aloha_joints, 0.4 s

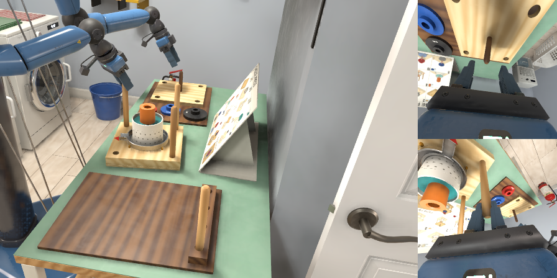R joints -39 -15 120 1 -75 -1, 364 17 204, 38 32 -87, -65 76 0, 19. L joints 32 7 90 21 -75 -43, 531 405 168, 50 -9 -86, 17 98 0, 55. Torso joints 830. Base. Camera 529 -1092 664, 11 85 -51, 99 -8 9
[0.553, 0.121, 1.573, 0.358, -1.303, -0.753, 0.59, -0.682, -0.268, 2.091, 0.009, -1.304, -0.021, 0.20, 0.830, 0.000, 0.000, 0.000]

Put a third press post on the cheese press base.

[0.553, 0.121, 1.573, 0.358, -1.304, -0.753, 0.59, -0.683, -0.269, 2.089, 0.008, -1.301, -0.020, 0.36, 0.830, 0.000, 0.000, 0.000]
